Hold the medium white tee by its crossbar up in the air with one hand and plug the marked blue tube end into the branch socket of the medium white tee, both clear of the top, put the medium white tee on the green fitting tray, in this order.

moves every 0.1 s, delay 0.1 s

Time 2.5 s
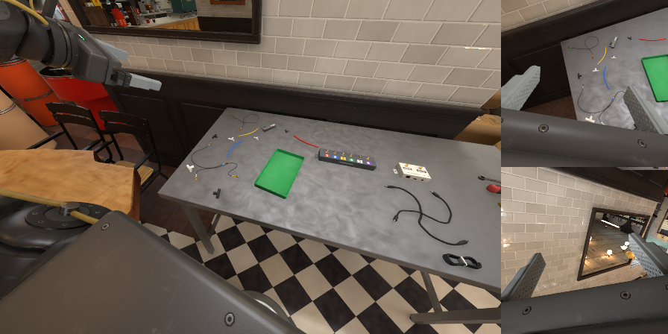C546 R629557272468507594415541468110e635601171 L436533361537550579573537443110e359515277

hold
B502500504
B507500513
B514500527
R500501503 L500501502 B521501541
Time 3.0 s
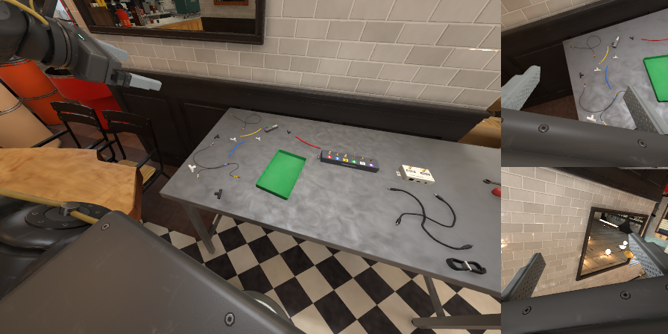C546 R629557272468507594415542468110e635601170 L436533361537550579573537443110e360515278

R500501504 B527501553
L499501503 B531502561
R499500502 L499501501 B535502568
L498500499 B539503574
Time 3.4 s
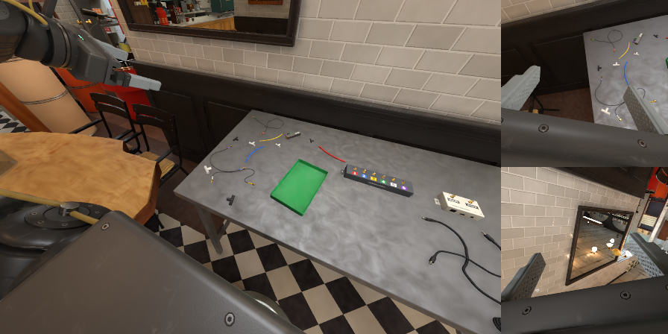C546 R628557272468507594415541468110e635601171 L436533361537550579573537443110e359515277

B540503575
B539503574
B537503571
R499499499 B535502566
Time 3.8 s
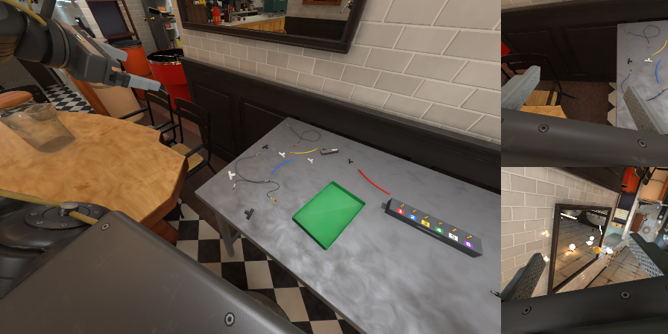C547 R628558272468507594415541468110e635601170 L436534360537550578573537442110e359516276

B532502560
B526501549
B520501539
R500499498 L500499499 B513501525
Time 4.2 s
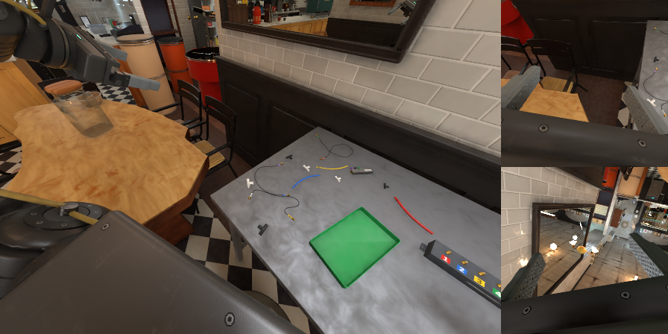C547 R628558272468507594415541468110e635601170 L436534360537550578573536442110e359516275

B506501513
R500499496 L501499498
L501499498
hold
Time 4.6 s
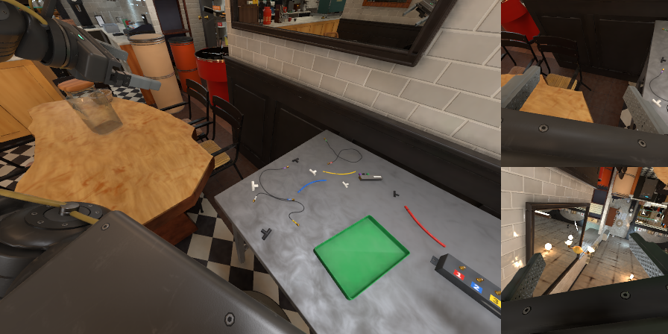C546 R629557272468507594415541468110e636601171 L436533361537550579573537443110e359515277

hold
hold
hold
hold
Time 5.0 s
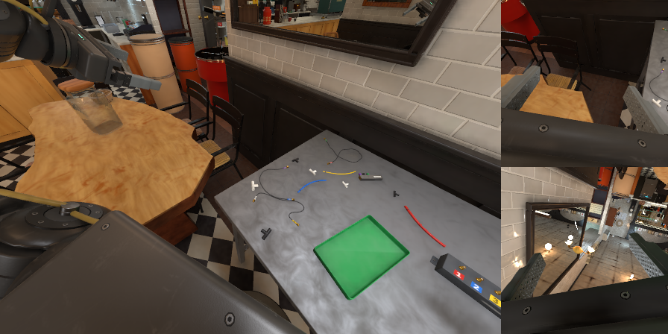C546 R629557272468507594415541468110e635601171 L436533361537550579573537443110e359515276

hold
hold
hold
R499503505499499498460 L499503509498500496460 B500500500
R498506511498499496460 L499507517496500492460
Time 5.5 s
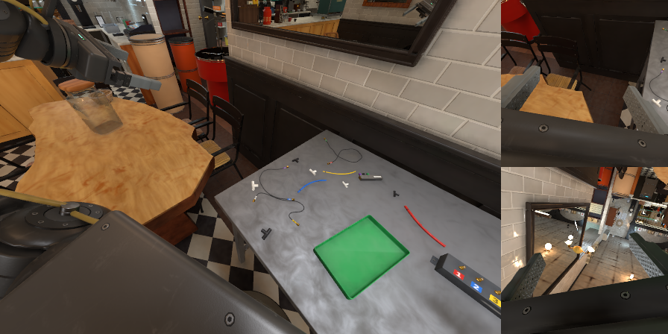C546 R629557272468507594415542468110e636601171 L436533361537550578573536443110e359516278

R494510517496498494460 L500512527493500488460
R490512521495498492460 L501517534492500485460
R487513524493497489460 L504523538490500484461
R485513525492496487460 L509528539489500485500
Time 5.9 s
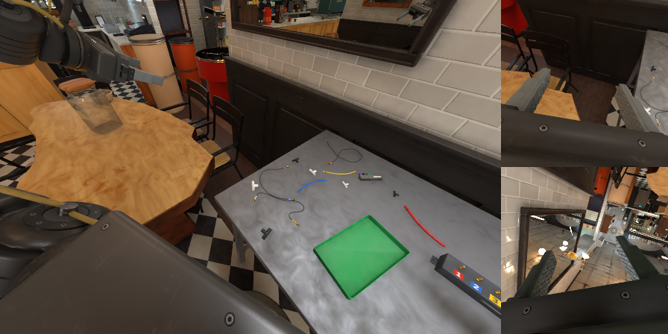C546 R626562279466515593420547463064e640594173 L437539372546550573578517440071e358527290

R483513525492494487469 L515533539488501486500
R481515525492493486500 L520537539488501487500
R481514523492493486500 L523536534489502490500
R482512519492494487500 L523533529490502492500
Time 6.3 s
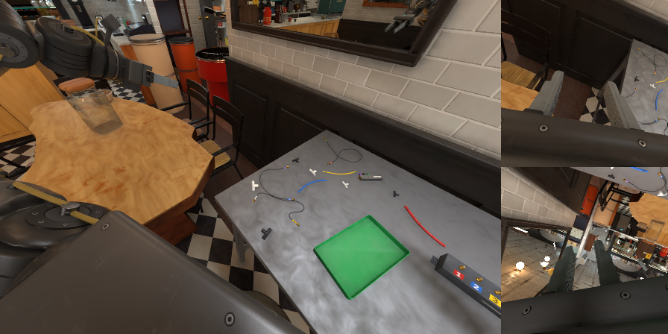C546 R619567289463533587434556451026e649579180 L443552388557552564578492438054e362540307

R482510517492494488500 L525533525490502493500e530565556
R481511519492492487500 L532536524489503494500e536555550
R481512521491490486500e508488557 L539538523489504495500e535536541
R483513522491490486500e506482555 L544540520489504496500e536527536
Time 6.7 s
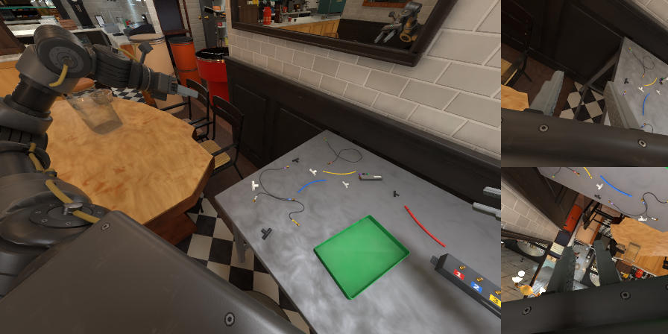C546 R612571296462546580447560441026e652575193 L452564396563554555574477437054e371559323

R485512521491490486500e503478551 L544539516489504498500e536523532
R485511520491489487500e500477549 L545538511490505499500e535516529
R485510519491489488500e498475547 L546536509491505500500e535514525
R485510519491488488500e495475546 L548536506491506500500
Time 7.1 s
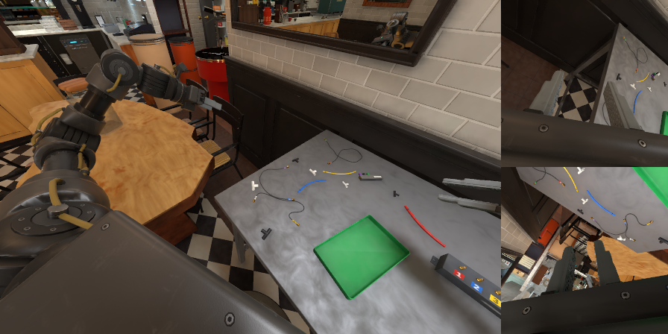C546 R606576304462563568468560427026e654568213 L470580403569560542569465437054e386568336

R485510519491488488500e493472544 L551534503491506501500e540511524
R485511519490487488500e491468541 L552532500492506502500e540504523
R486511518490487488500e489465538 L553527496493506504500e543501522
R487511517490486489500e486465537 L555522492493507505500e547496522
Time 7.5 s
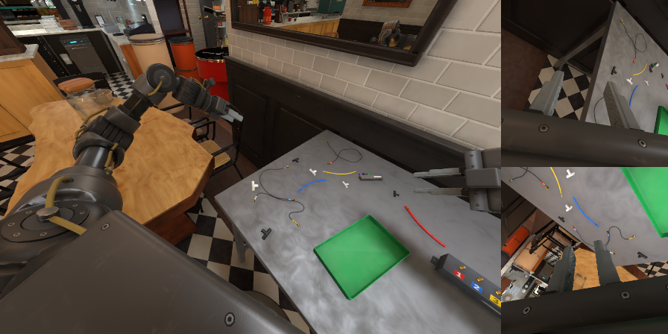C546 R600580312463577552491553416026e651557231 L490594405571565528564458436054e402572346

R486512518490485490500e482466538 L557516489493508506500e549488521
R487512518490485490500e479467539 L557511487494508506500e547478520
R487512518490485491500e475468538 L556508484495508507500e550475517
R486512516490485491500e472467538 L555507481497509509500e553474515
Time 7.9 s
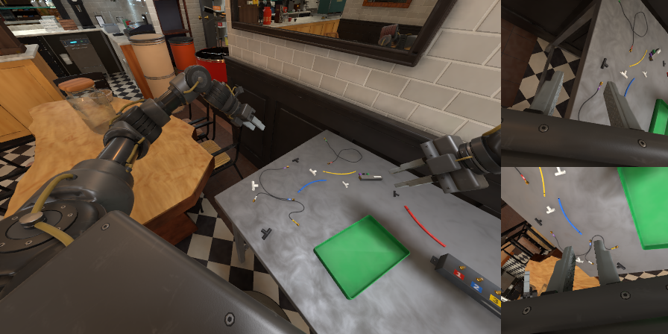C546 R594585320466588533516540410026e644543246 L513601401568572514561456434054e421568355

R487513515490484492500e468468537 L554508478498509510500e557474511
R488514515490484493500e464469537 L553510476499510511500e559474506
R488514515490485494500e460464533 L550513476500509511500e559478502
R489514513491487495500e455455527 L544515477502509511500e556480498
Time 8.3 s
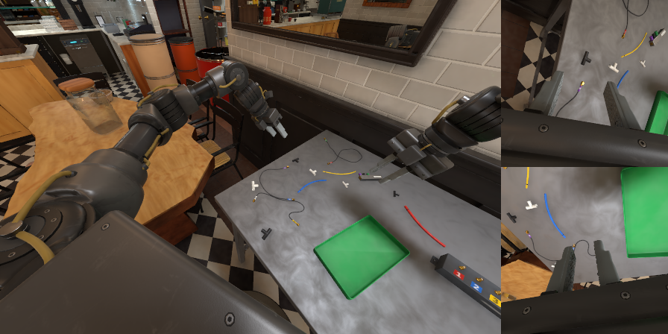C546 R588592327472595510542522412026e628527265 L537606391557582502556462427054e449556359

R491513511492487496500e451452522 L540517478503508511500e555485494
R494514508492488496500e448461522 L539520477505509512500
R495516507491488496500e446475525 L540526475506509513500
R497518506492489497500e453488524 L538531477508509513500
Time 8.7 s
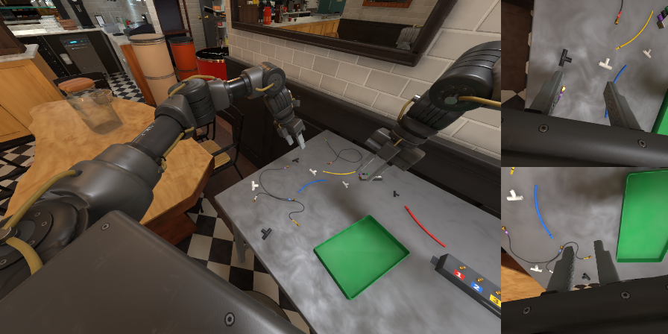C546 R585596331476597496557510418026e613513272 L552612384545589500553473420054e466551357

R498517506493491498500e463498520 L534532480508508512500
R499515504496494499500e478504514 L527530485508507511500
R498513502498497499500 L521526488508506509500
R499510500 L515521491507504506500
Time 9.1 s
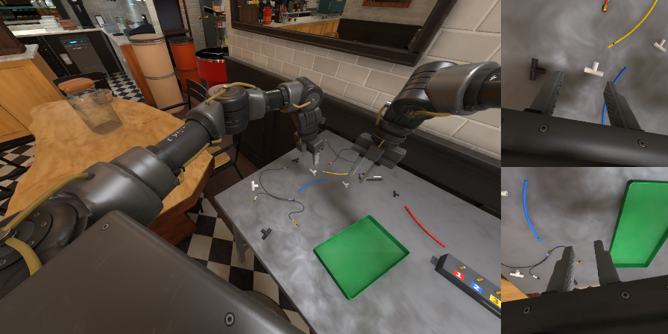C546 R584603333480597483567501426026e597511280 L565625375530595505546490412054e489552348

R499508500 L511517493506503504500
L506510497
R499502500 L503504499501501501500
hold
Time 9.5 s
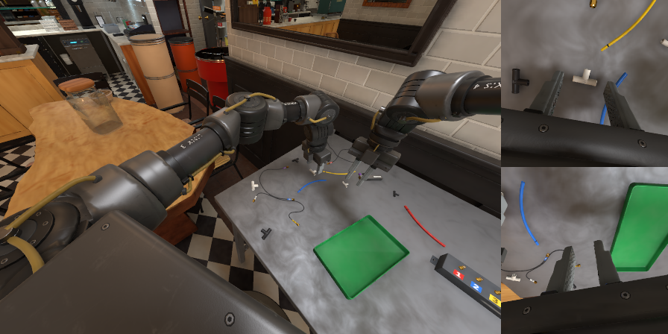C546 R583606334481597482568500426026e596513281 L570632373524597511542500409054e498555343

hold
hold
L500500499501500500495
L500503499
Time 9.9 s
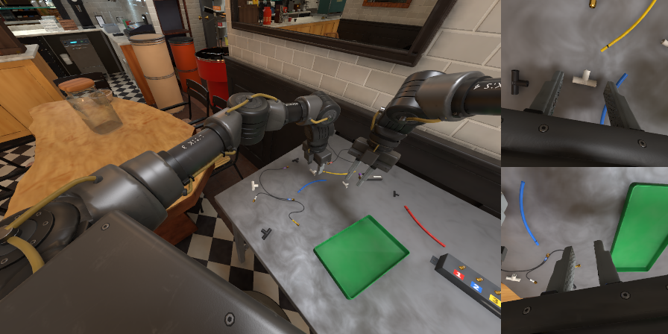C546 R584607334481597482568500426026e597513281 L570632373523597511542500409050e499555343

L501505499
L501506499
L501506499
L500507499500501500500
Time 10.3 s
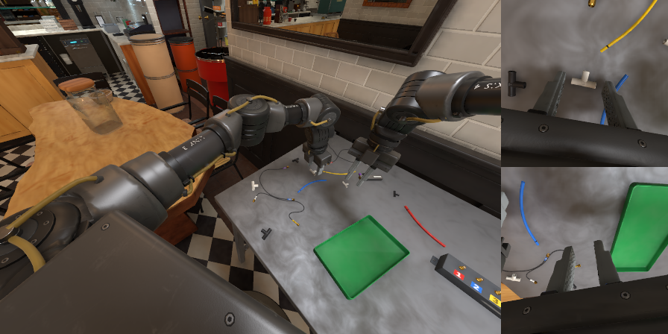C546 R584607334481597482568500426026e597513281 L571634372523597511542501409049e499556342

L500506499
L500506499
L500506500
L500506500
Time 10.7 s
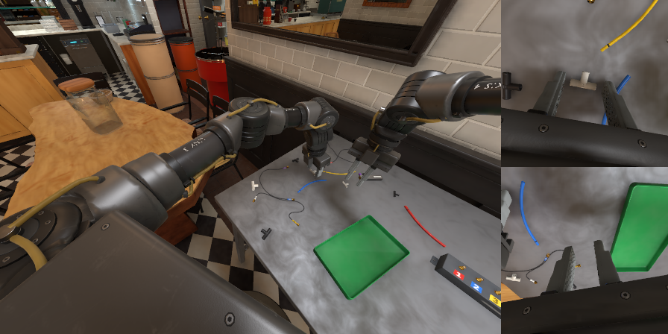C546 R584606334481597482568500426026e597513281 L571637372524597511541500409049e499558342

L500505500
L500504500
L500504500
L500503500
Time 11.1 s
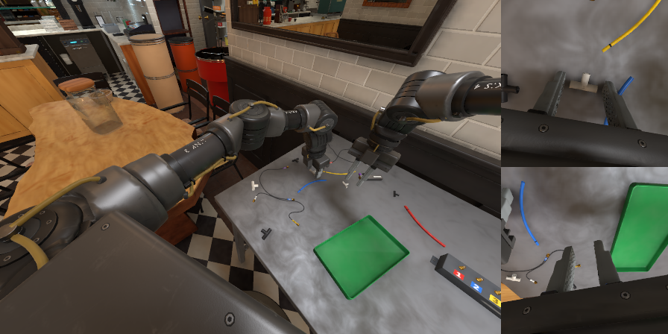C546 R584606334481597482568500426026e597513281 L571639372524597511541501409049e499559342

L500503499
L500500500
hold
hold
hold
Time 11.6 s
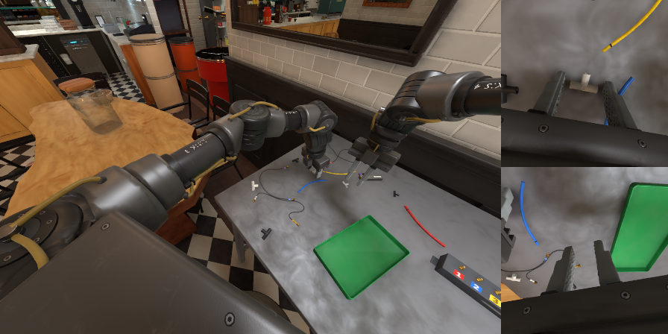C546 R584606334481597482568500426026e597513281 L571639372524597511541500409049e499559342

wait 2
L500500499500500500460
L500500499500500500460
L500500500500500500460
L499500500500500500490
L500500500500500500490
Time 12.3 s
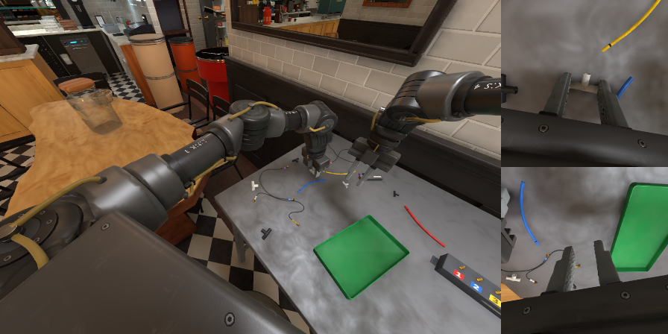C546 R584606334481597482568500426026e596513281 L571639372524597511541500409035e499559342

L500500500500500500490
hold
hold
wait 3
L499491500
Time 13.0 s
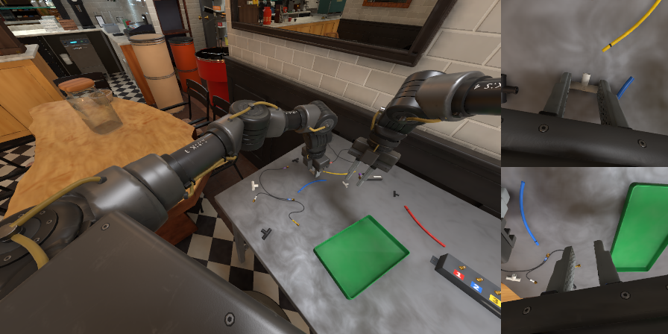C546 R584606334481597482568500426026e597513281 L571639372524597511541500409035e499559342

L498479499
L493467498
L487459496499502498500e477472515
Re500500500 L477457494497504497500e462468521
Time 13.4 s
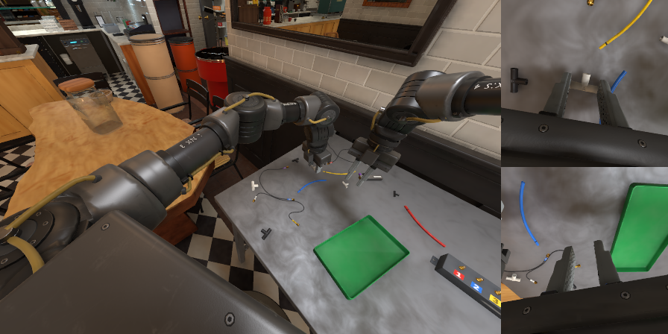C546 R583607334481597482568500426026e596513281 L569630372524596511541501409035e497555344

L468459491495505495500e450467523
L460467488494506494500
L457469487494507493500
R491506504 L455477487494508493500
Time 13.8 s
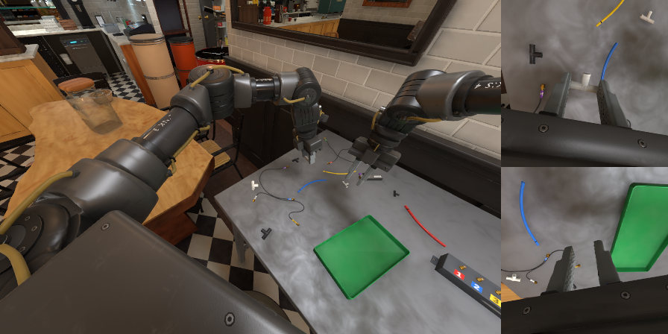C546 R584606334481597482568500426026e596513281 L554613367533594503533492406035e472542355

R479514511 L456482487494508493500
R467521517 L458488488494508493500
R460524521 L461492489494507493500
R457525522 L466495490495506494500
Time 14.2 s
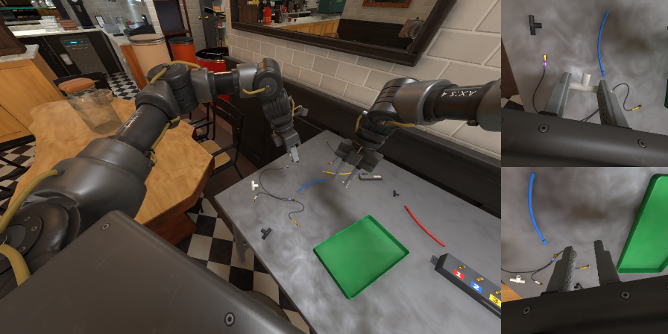C546 R573613339481597482568500426026e589520287 L538607363542591493522482404035e449544359

R458525522 L470496491496505494500
R464524518 L476499492497505495500
R470524515 L480500493497504496500
R477523512 L486501495498503497500
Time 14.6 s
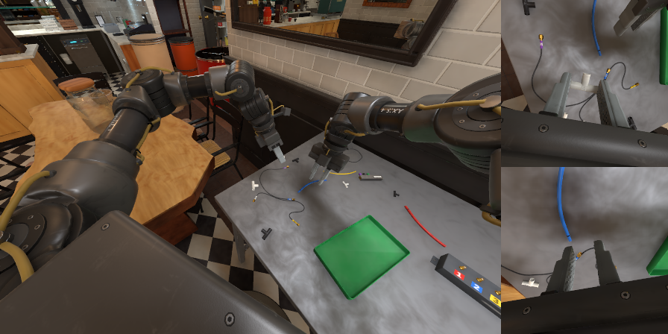C546 R558623347481597482568499426026e576531294 L527606360547587486514477404035e435547358

R484522509 L490501497
R491518505 L495502498499501499500
R496513502 L498501499
R499508501 L500501499
